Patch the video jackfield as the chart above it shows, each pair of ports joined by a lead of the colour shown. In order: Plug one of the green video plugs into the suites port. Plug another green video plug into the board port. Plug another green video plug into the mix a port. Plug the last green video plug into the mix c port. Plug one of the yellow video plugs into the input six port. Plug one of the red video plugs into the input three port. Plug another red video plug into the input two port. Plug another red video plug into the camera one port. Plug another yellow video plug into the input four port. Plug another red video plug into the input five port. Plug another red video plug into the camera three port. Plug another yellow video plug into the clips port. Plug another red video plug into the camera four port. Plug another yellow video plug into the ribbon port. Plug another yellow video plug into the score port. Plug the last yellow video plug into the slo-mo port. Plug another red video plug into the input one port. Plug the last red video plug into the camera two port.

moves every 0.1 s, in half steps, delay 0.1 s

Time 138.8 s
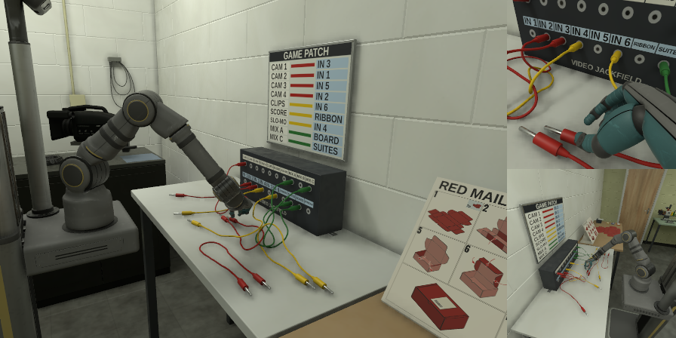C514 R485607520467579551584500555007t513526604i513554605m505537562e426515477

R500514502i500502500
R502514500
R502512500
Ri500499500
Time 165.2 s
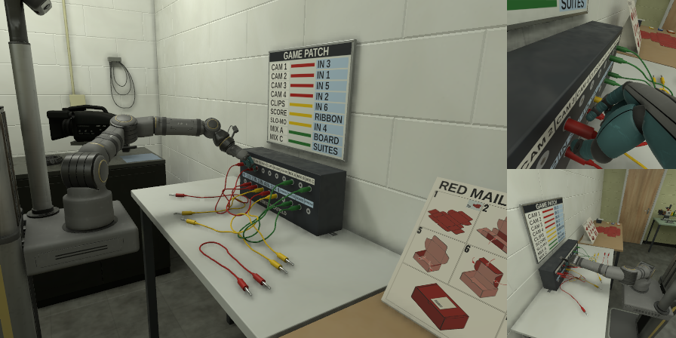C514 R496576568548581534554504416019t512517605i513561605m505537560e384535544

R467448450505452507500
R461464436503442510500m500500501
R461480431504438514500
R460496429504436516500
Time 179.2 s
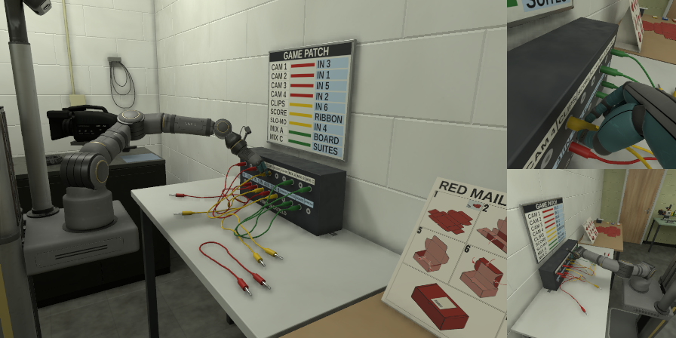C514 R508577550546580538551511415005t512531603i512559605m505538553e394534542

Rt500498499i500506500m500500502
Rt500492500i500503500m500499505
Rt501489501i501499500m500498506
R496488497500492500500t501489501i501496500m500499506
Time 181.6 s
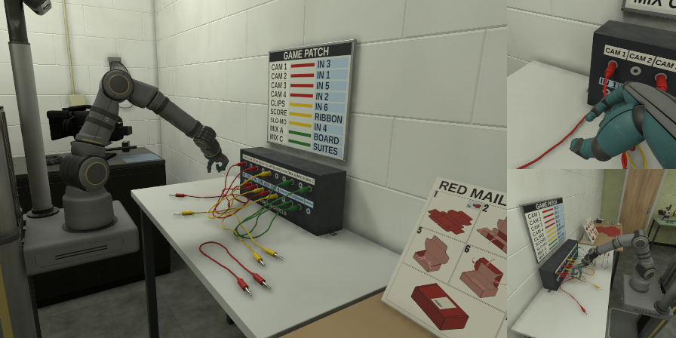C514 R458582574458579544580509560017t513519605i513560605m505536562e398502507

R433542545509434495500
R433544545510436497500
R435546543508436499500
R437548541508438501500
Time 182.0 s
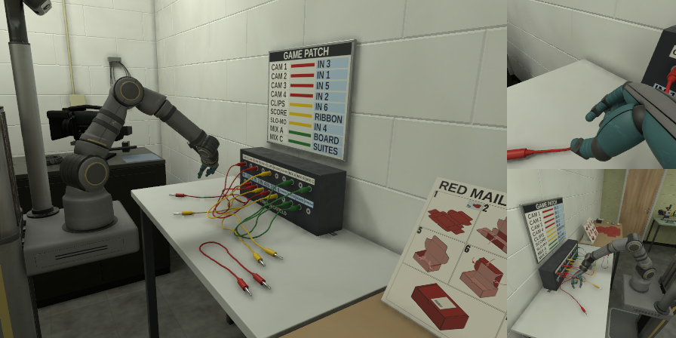C514 R446590581446579530552504585017t513519605i513560605m505536562e403508515

R440548538506440501500
R446546533506446501500
R453542528504452501500
R466534519504464499500
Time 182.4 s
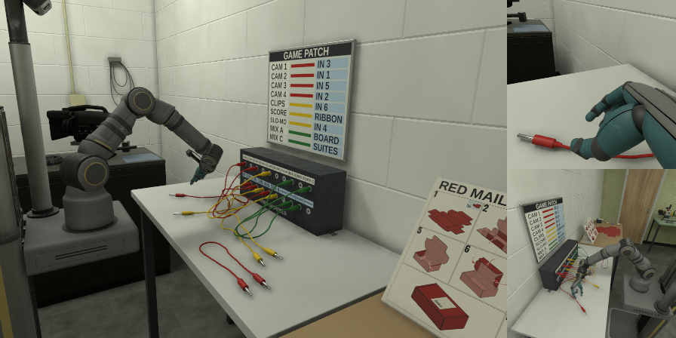C514 R436598587438578513522501598017t513519605i513560605m505536562e408516522

R481520511
R492508503
hold
hold
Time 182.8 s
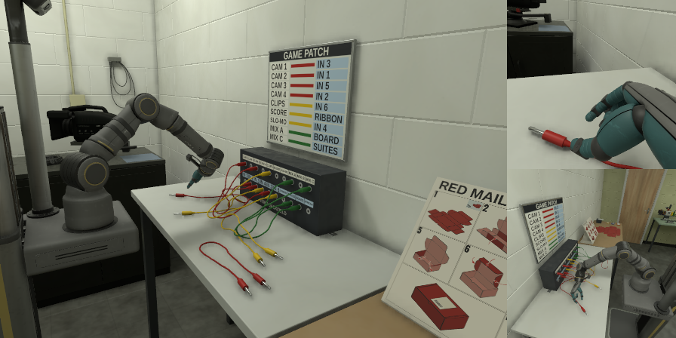C514 R434600588438578508513500599017t513519605i513560605m505536562e409519524

hold
R486512500
R472524502
R462536503
R462540503
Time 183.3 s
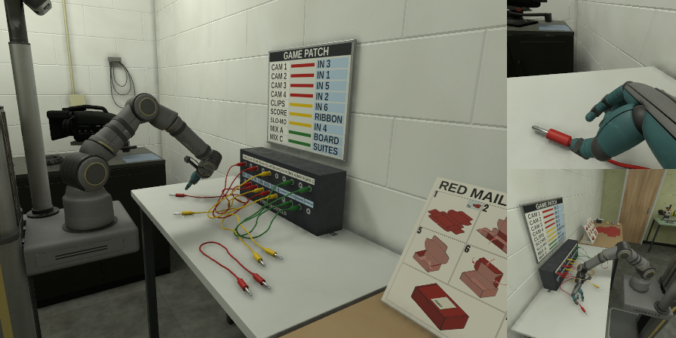C514 R430604588438578508513500599017t513519605i513560605m505536562e409519524

R468538502
R474536501t500503500i500497500
R482530500t500505500i500495500e498512514
R488526500t500505500i500495500
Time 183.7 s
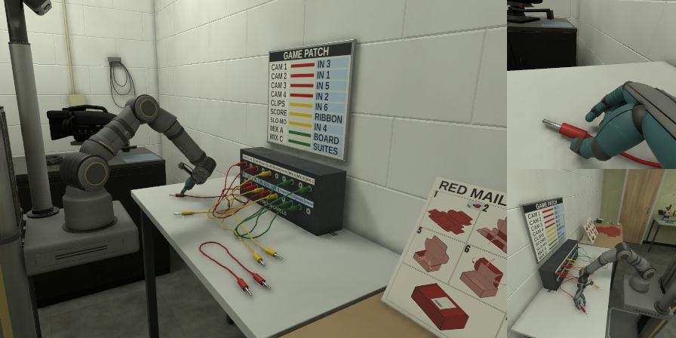C514 R425610589438578508513500599013t513521605i513558606m505536562e408520526

Rt500505500i500494500
R498508500t500504500i500494500
Rt499504500i500494500
Rt499505500i500494500
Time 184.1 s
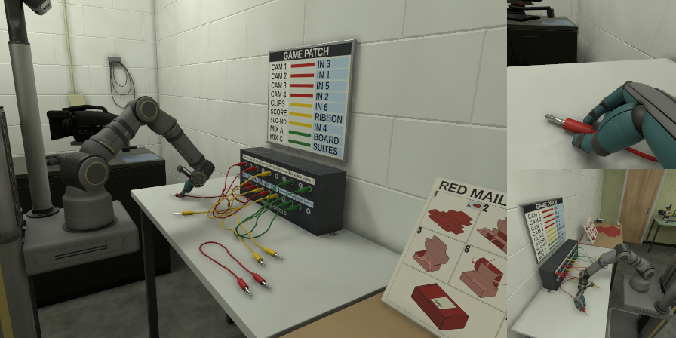C514 R424611589438578509513500599006t514526605i513552606m505536562e408521527

Rt499501500i501493500
Rt499508497i501492497
Rt500515494i502485493m500500498
Rt501522491i503480490m500500497
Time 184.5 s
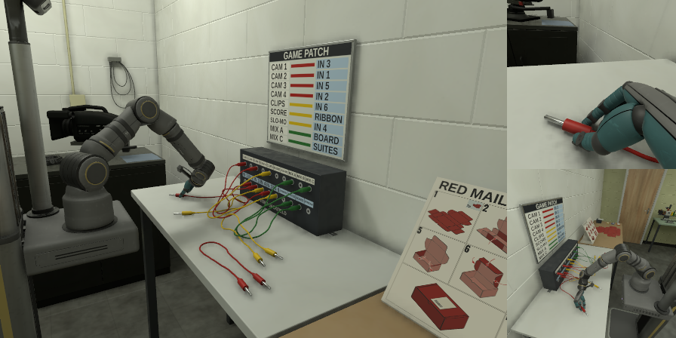C514 R424611589438578509513499599003t514527604i513549606m505536561e408521527

hold
Rm500500497
Rt501520493i500481491m500500497
hold
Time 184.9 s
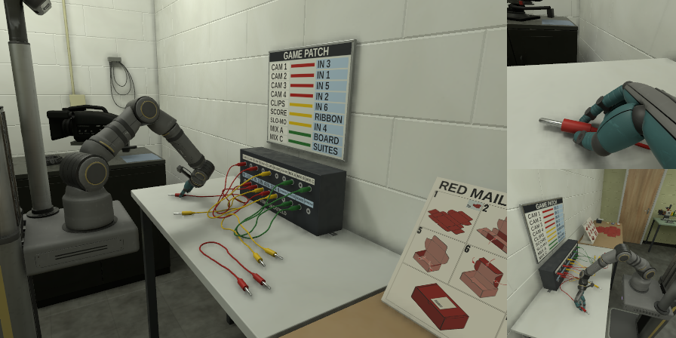C514 R424612589438578508513500599002t514528604i517549606m505536557e408521527

Rt502520493m500500497
hold
hold
R503472496498512500500t502520492m500501498
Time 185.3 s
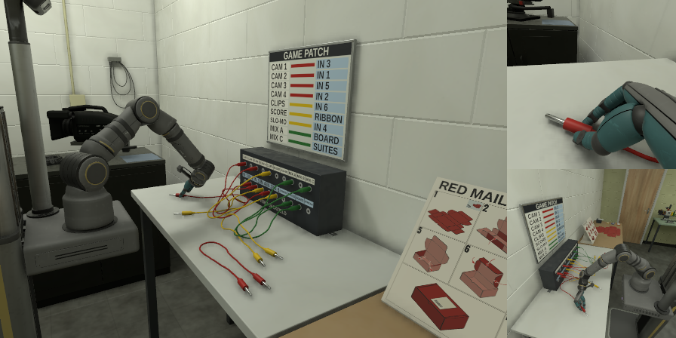C514 R424612589438578508513500599003t514527604i513549605m505536555e408521527

R509442493498524500500
R521416489496536501500t501518493i503484493
R530406484496544499500t501512496i502490496m500501499
R542408480494550499500t500509497i501491497
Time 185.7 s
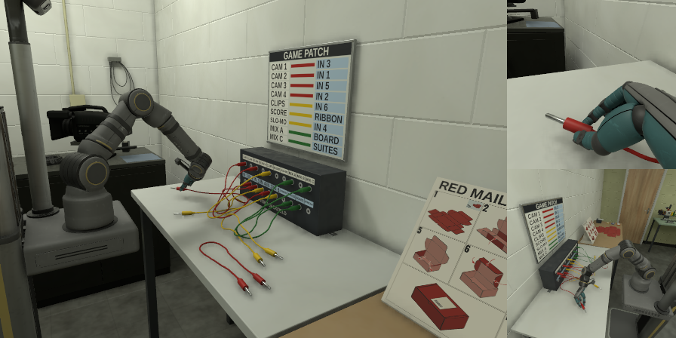C514 R427601588440578518530502595003t514528604i514549605m505538553e403512520

R547412478492552497500
R553420475490554499500
R557426474490554499500
R561432474490554499500
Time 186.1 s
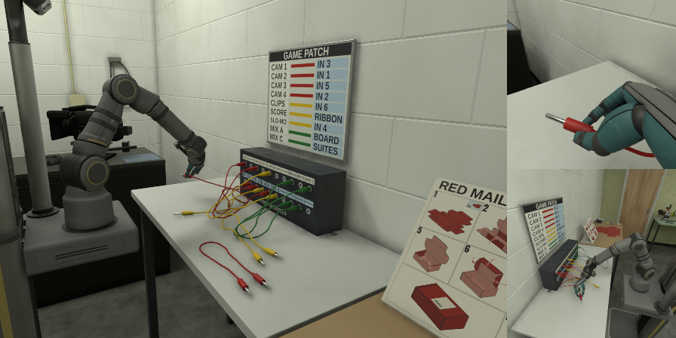C514 R436587585448580531558506582004t514527604i513550606m505538553e396503510

R565436475490554499500
R563440474490554501500
R563444474490554503500
R563448470492554503500
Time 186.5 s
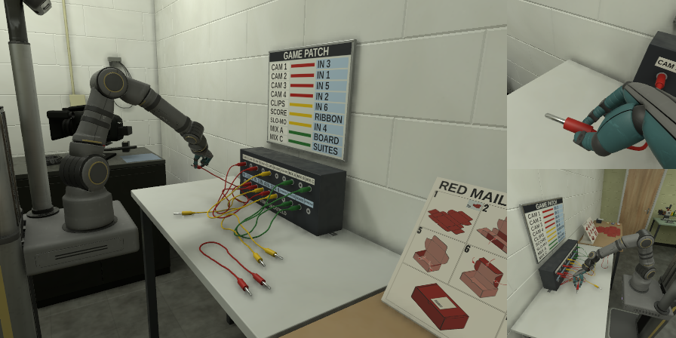C514 R446577581459582540580511559004t514528604i513550606m505538553e391499503

R563454470492556503500
R560458468494556503500
R558462466496556503500t501510497i502489496
R556468464500556502500t501509498
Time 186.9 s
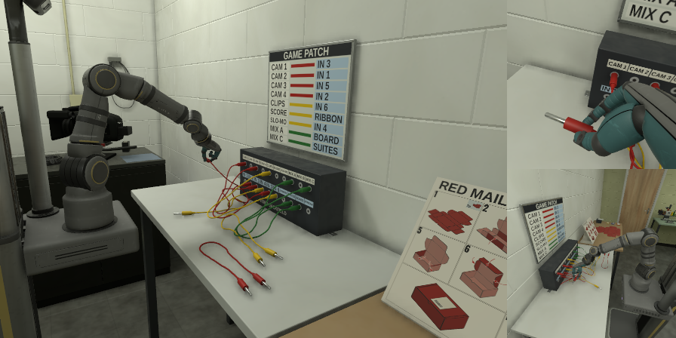C514 R457570576472583548594514531004t514528604i513550606m505538553e388497500

R554474463500556502500i501490497
R551480461502556502500e482498502
R551482459502556500500
R547488458504556497500i502490497
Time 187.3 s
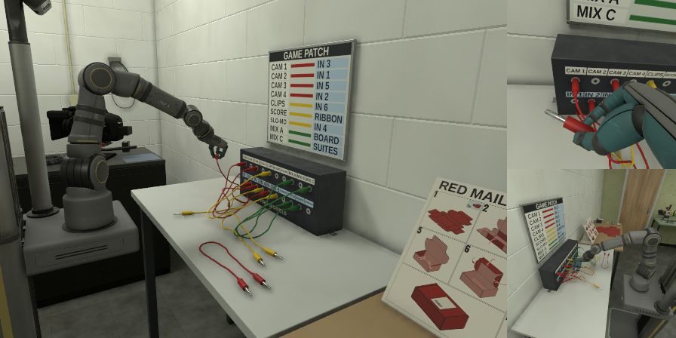C514 R466566569487582555599515500004t514527605i513550606m505538553e385497499

R547492456503556496500
R545498456503556496500
R543500456505556493500t501510497i501489496
R541504458505556493500i501490496
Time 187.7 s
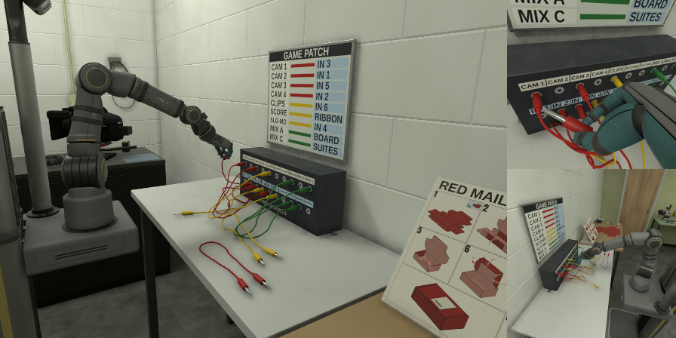C514 R474565562508581558594513469004t514527605i513550606m505538553e381498504

R541506458505556491500i501490497
R543510460503554492500
R544516464501554492500
R544522468501554492500
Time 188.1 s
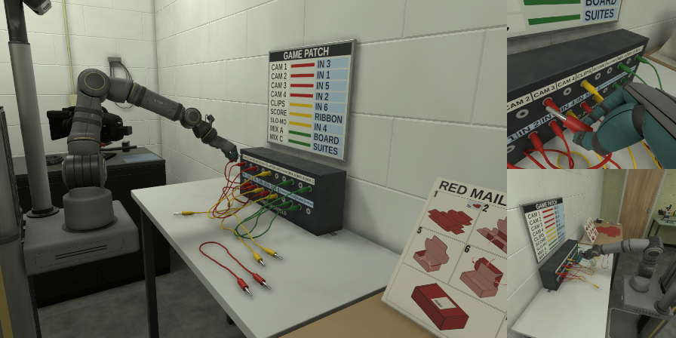C514 R481567556529579554581510442004t514527605i513550606m505538553e376504517

R545528474501552492500
R544534482501548494500
R541538491499542496500t501511496i502488495
R538542499500536498500t501513496i502486495
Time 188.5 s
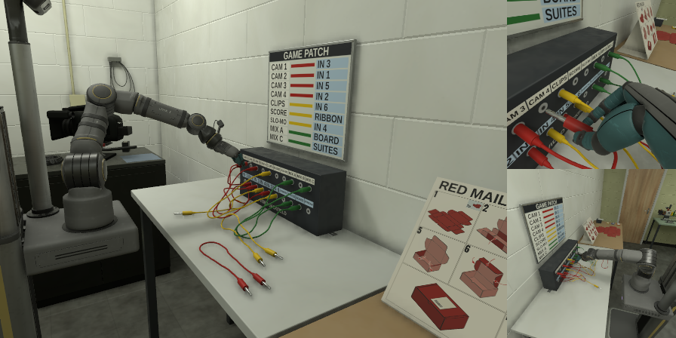C514 R489572552546577543561508421004t514527604i513550606m505538553e376516532

R533542504500528498500t501515495i503484494
R523532503500518498500t501513496i503487495
Rt501511497i502489496
Rt500509497i501491496
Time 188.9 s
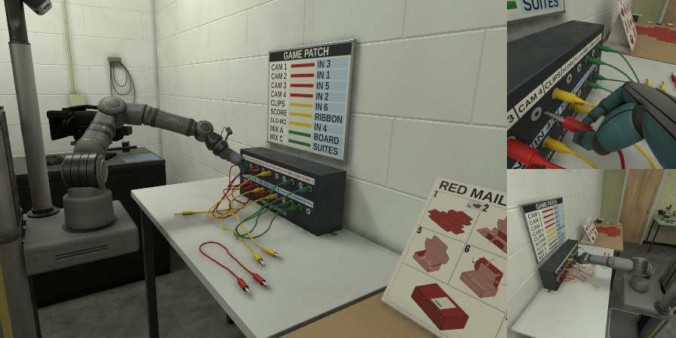C514 R493577552552577537551507414004t514527604i514549606m505538553e380524538

hold
hold
hold
R503496504495496511500
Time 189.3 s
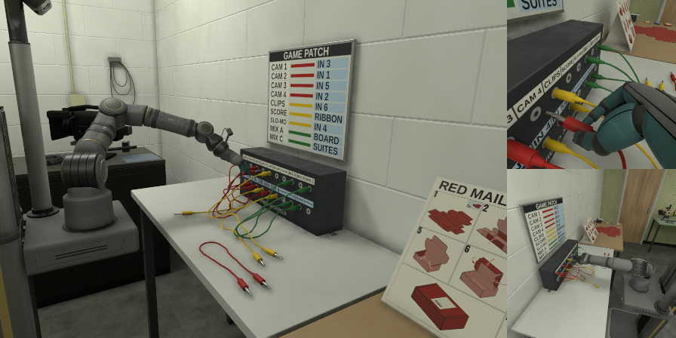C514 R493578552552577537551507414004t514527604i514550605m505538553e380524538

R507494507490492517500
R509494509490492517500
R511498507
R511498505
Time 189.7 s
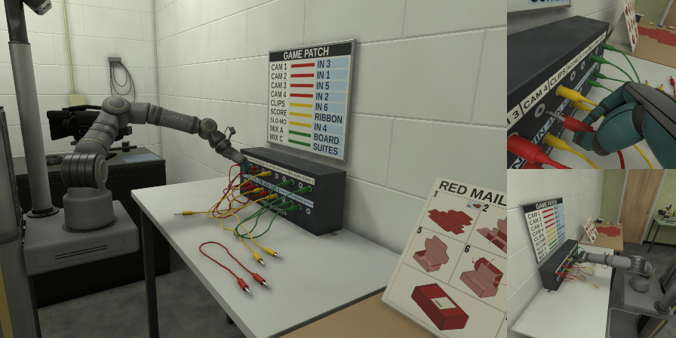C514 R494577554544583535553507416004t514527604i514550605m505538553e384523537

R511500505
R511500505
R511500505
R513498504
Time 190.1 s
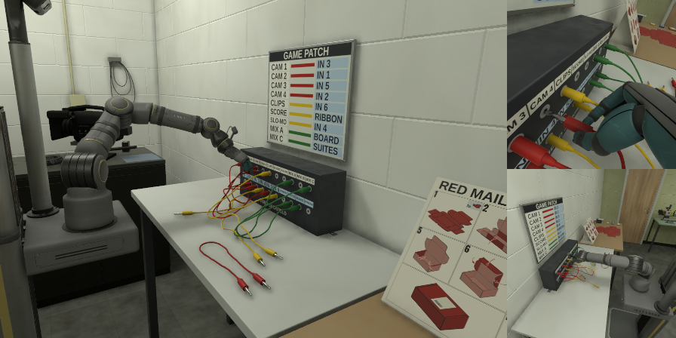C514 R496577555544583535553507416004t514527604i514550605m505538553e385523537

R513498504
hold
hold
hold
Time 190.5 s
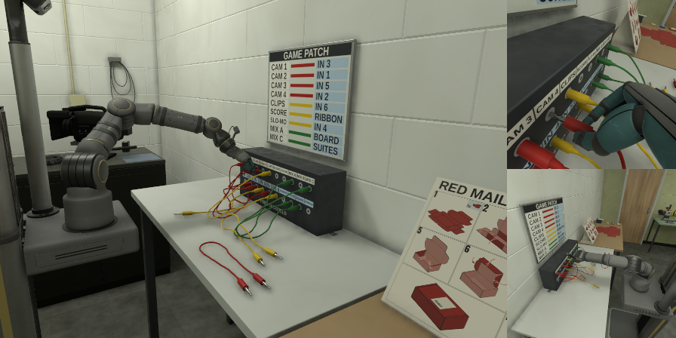C514 R497577556544583535553507416004t514527604i514550605m505538553e387524537

hold
R506500501t501516495i502485495m500499501
R509500505t502523491i504477490
R513500508t502524490i504476489
R513498510
R514498514t502526488i505474487m500501499
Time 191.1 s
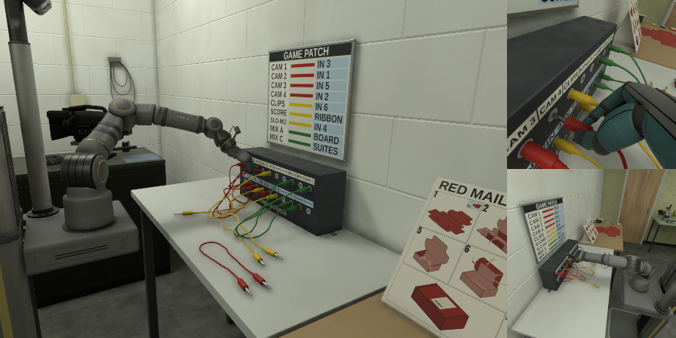C514 R498577556544583535553507416002t514528604i514549605m505537553e388525538

R514500518t504530485i506470483
R515500522t504534481i507465478
R515500524t505537477i509462473
R518498526t507540473i511459468
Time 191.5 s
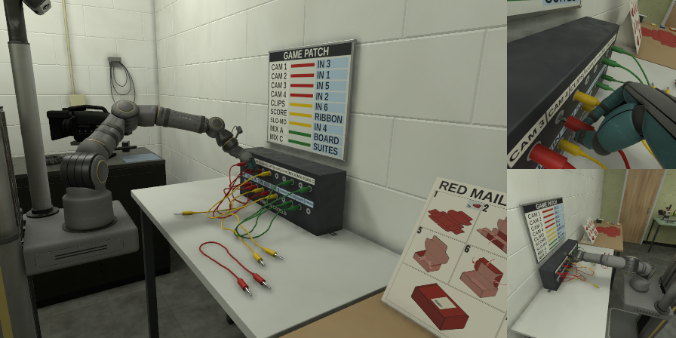C514 R500577558544583534553507415002t513530604i513550606m505538552e391526538

R523500525t508542469i512456462
R523500523i512455462
R523500521
Rt508534475i513450461
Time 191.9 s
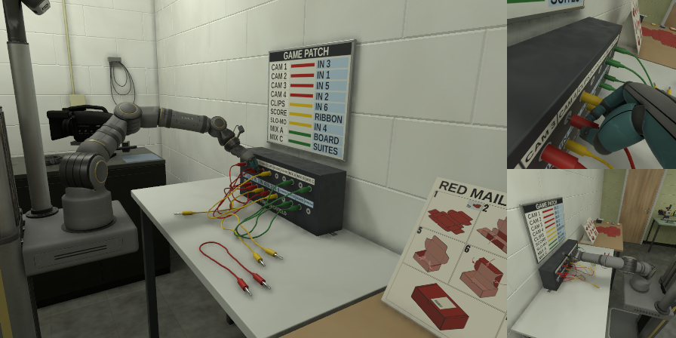C514 R502577561543583534552507415000t511538600i512557606m505538552e393528539

R513498508
Rt508531477i514448460
hold
hold
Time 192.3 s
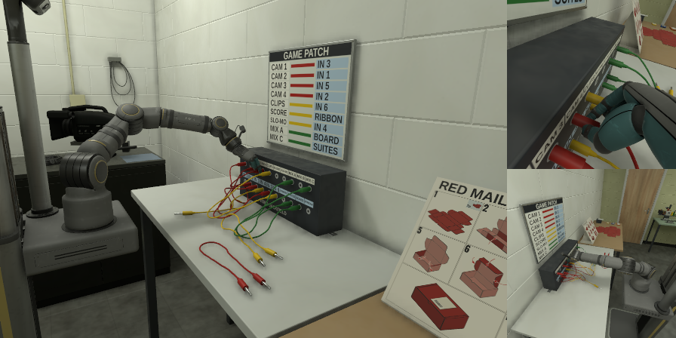C514 R502577561543583534552507415000t511539600i512558606m505538552e394529539

R509500495
R508500485
R506500481
R504500483t505526484i510456475
R506500485t501510495i503484496
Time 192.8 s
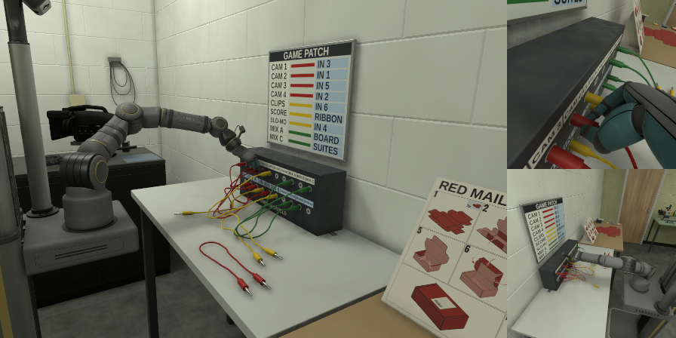C514 R502577561543583535553508416000t513537601i512557605m505538552e393527538

Rt499501499i500502500
Rt499503498i499505500
R505500493t499503498i499506500
Rt500503498i500505500
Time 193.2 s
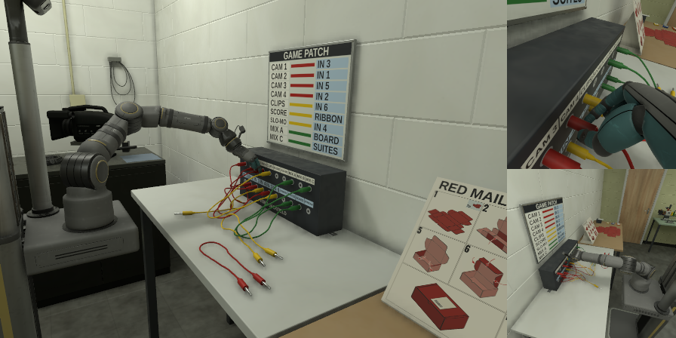C514 R502577560544583535554507416004t512531602i512558605m505538552e393527538

Rt500498499i500506500m500500502
Rt500492501i500503500m500499505
Rt501489502i500499500m500498506
R499486490496494503500t501489502i500497500m500499506
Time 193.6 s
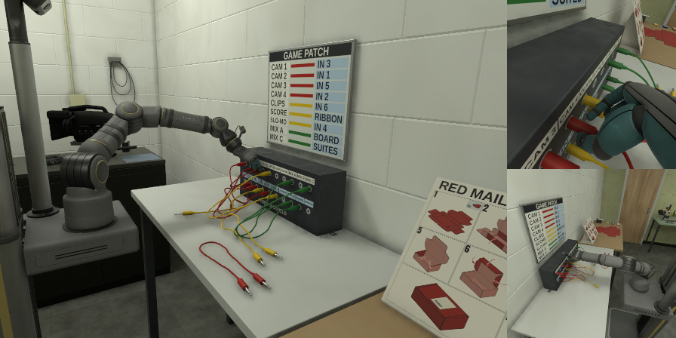C514 R503577559544583535553507416012t512525603i512563605m505537556e393527538

R491460479491486507500t501495501m500500505
R487446461482474514500t500499501
R488448441472466520500
R492464426464460521500t500501500m500500501
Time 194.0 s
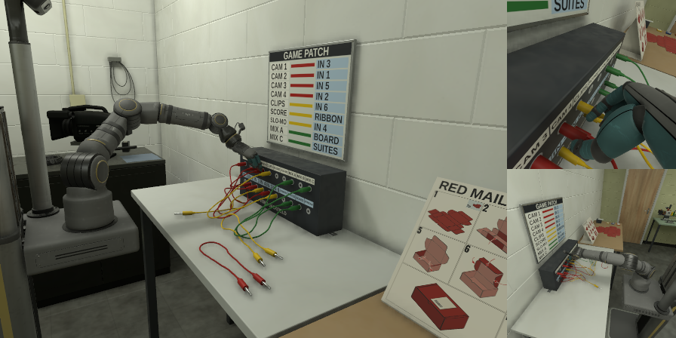C514 R501571555536587533561505421018t512518604i512560605m506537561e392520533

R496482420458456520500
R497498416456456516500
R499510413453456512500
R500516411453456510500
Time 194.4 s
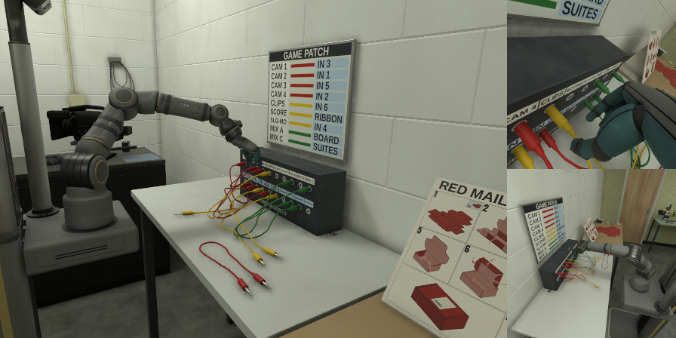C514 R500569541520596518578495438017t513519604i512560605m506537562e393513527

R502522411453454508500
R504526411455452508500
R504528409454450506500
R504530409456450506500
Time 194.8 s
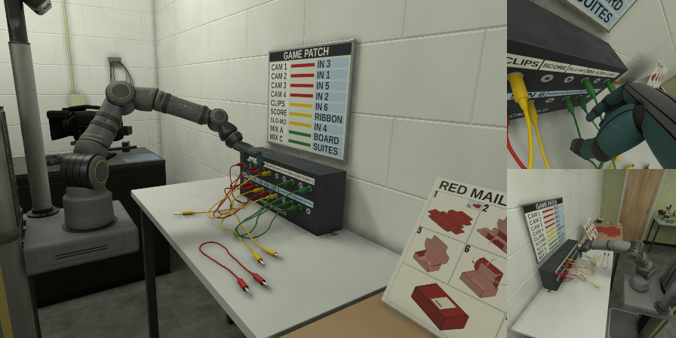C514 R500573526514599496592486464017t513519604i512560605m506537562e394509522

R506532406458450505500
R508534404461448507500
R510536404461448507500
R510538404463446507500
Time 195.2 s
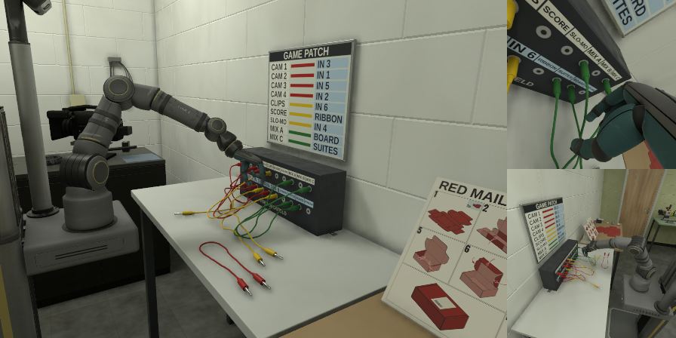C514 R501578510514596476599484496017t513519604i512560605m506537562e397505514

R510542404463446509500
R512544404463446507500
R513548401462446505500
R513552401462448501500
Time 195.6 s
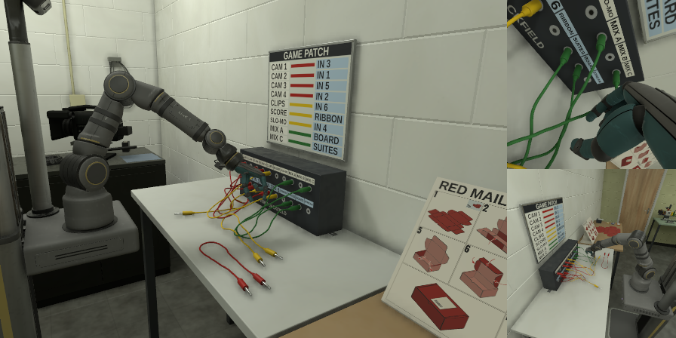C514 R503585493520590461595492530017t513519604i512560605m506537562e403503503

R513558401465450496500
R512562410469456494500
R509566418475462493500
R506556439483472492500
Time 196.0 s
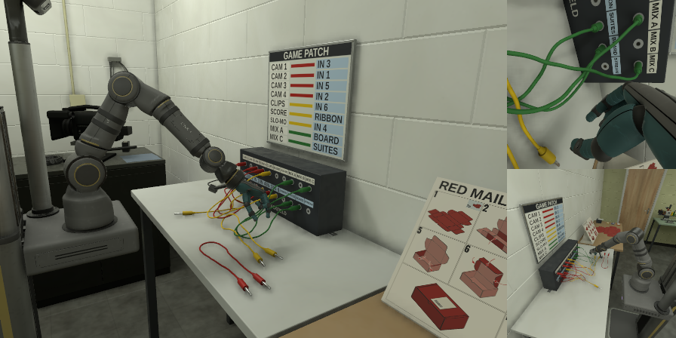C514 R505594477534580451583499556017t513519604i512560605m506537562e412505495

R503534463
hold
hold
hold
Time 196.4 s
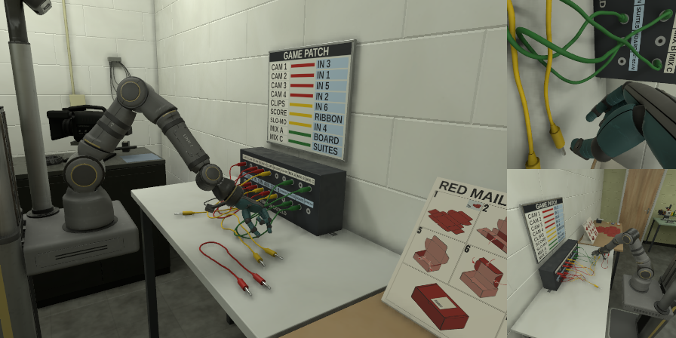C514 R506600471541576450577500564017t513519604i512560605m506537562e416507494

hold
R509514491
R516528482500498500500
R519540477
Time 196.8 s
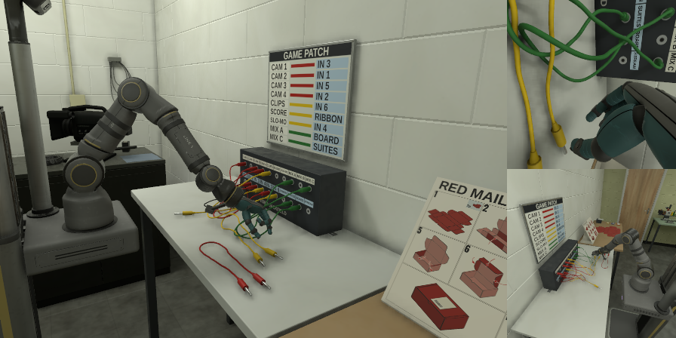C514 R507602469541576450577500564017t513519604i512560605m506537562e418509494

R519542479
R516540484500498500500
R510536487t500502500i500496500
R509530491t500504500i500494500
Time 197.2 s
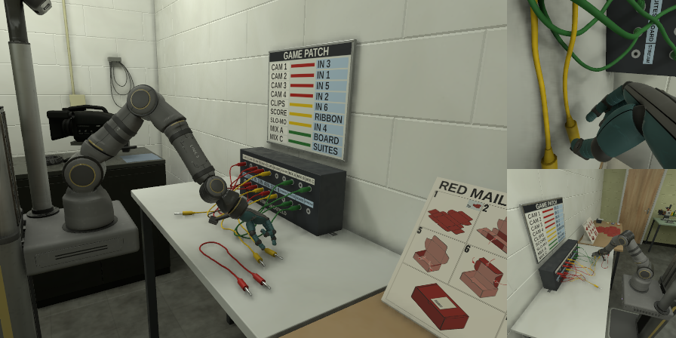C514 R510609466542576451576500565016t513519604i512560605m506537562e424514494

R505524493t500504500i500494500
R504516497t500504500i501494500
Rt500504500i501494500
Ri501494500
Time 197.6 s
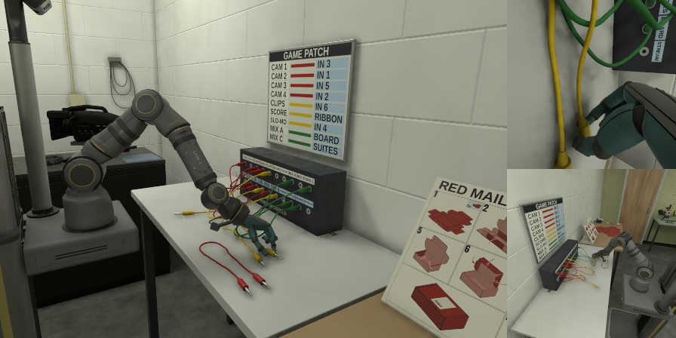C514 R511612466542576451576499565008t512524604i513553606m506537562e426516494

R500504498t500504500i501493499
Rt500504500i501492499
Rt500502500
Rt501506498i502490497
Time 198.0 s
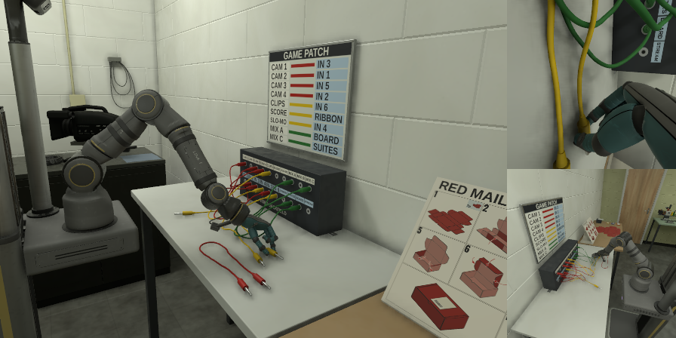C514 R511611466543576451576499565005t512526605i513551607m506537562e426516494

Rt502514495i503483493m500500497
Rt502520492i504478489
Ri504479491
R498486498498496502500i504478491m500500497
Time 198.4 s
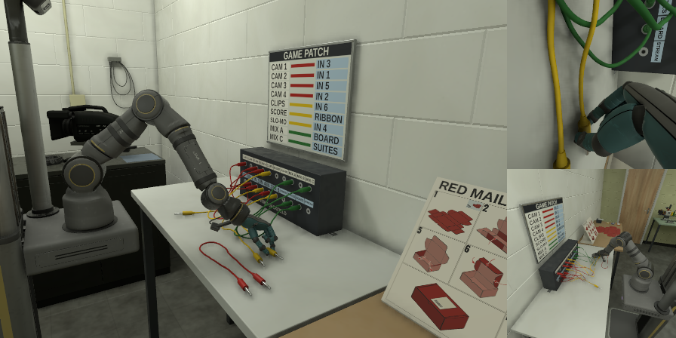C514 R511611466543576451576499565002t513528604i514549606m506537559e426516494

R496456501498488502500
R493420511496476501500t502516494i503481492m500500497
R485394526496466501500t502511497i502488495m500500497
R475388542494456499500t502509497i500489495
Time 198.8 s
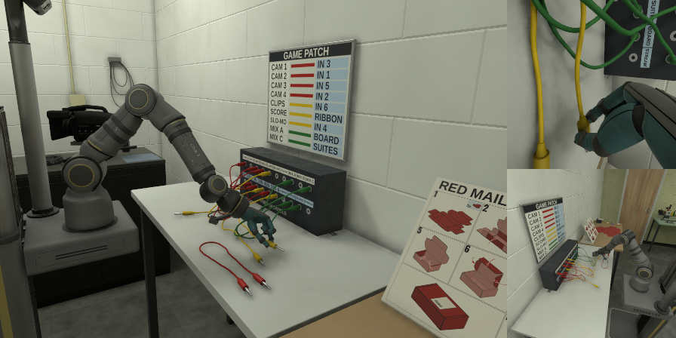C514 R510601468547576455568501573002t512528604i518548606m506537556e419509489

R469394556494450497500t503512497i497487495m500500498
R463408569493448495500t503514495i501485494m500501498
R458426580495446495500t503517494i503483493
R457442584495446495500t503519493i504481492
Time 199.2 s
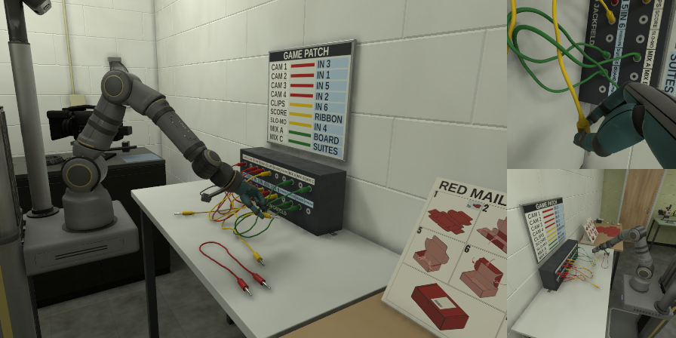C514 R505585478561573467545502589003t513527604i516548606m506538553e406501485

R459458586495444495500t503520492i501479490
R465472585496444497500
R468486583494446501500t503517494i503483493
R474502580492446503500t503515495i503484494
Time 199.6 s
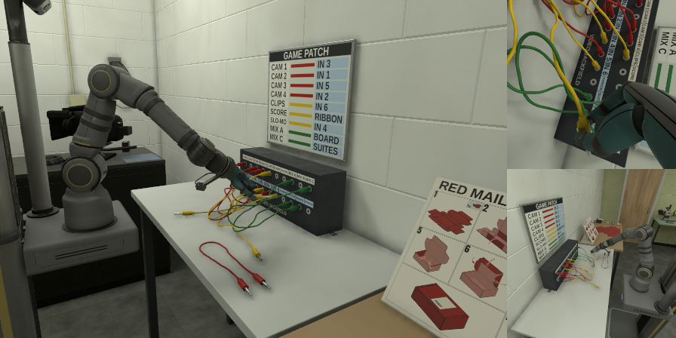C514 R499579493570570486515505599003t513527604i513548606m506538553e401498485

R478516576493446505500t502509498i502490497m500500499
R485530573491446507500
R493540571489446508500
R510546573487448508500
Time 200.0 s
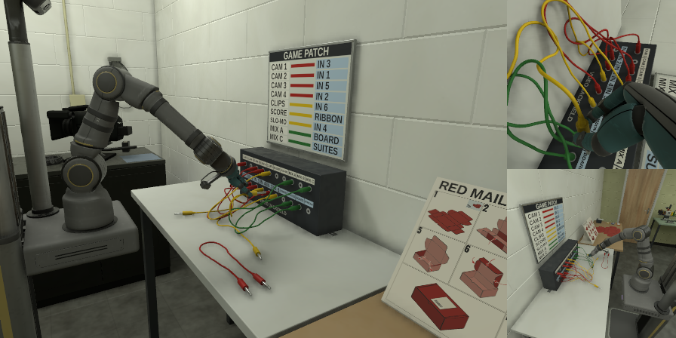C514 R496583506569572504484510598004t514526605i514548606m506538552e406500487

R530552573487450506500
R548552570488454504500t502513496i501489496
R563548564492460501500t502515495i501487495
R566540554494470499500t502517494i502485494
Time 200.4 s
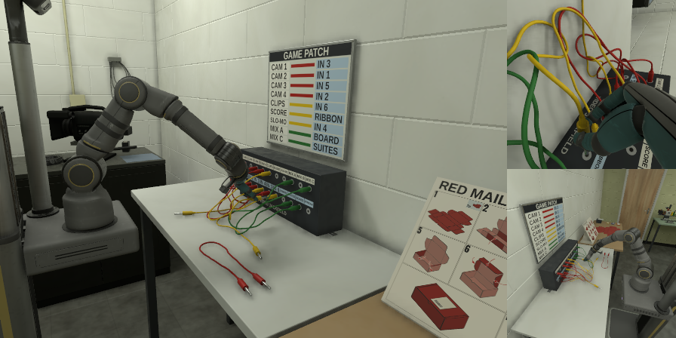C514 R502592519564575517457516589004t514526605i513548606m506538552e419509492

R562532542496478499500t502518493i503483493
R548522528498486498500t503520492i504481491
R528512514t503521492i504480491
R513504504
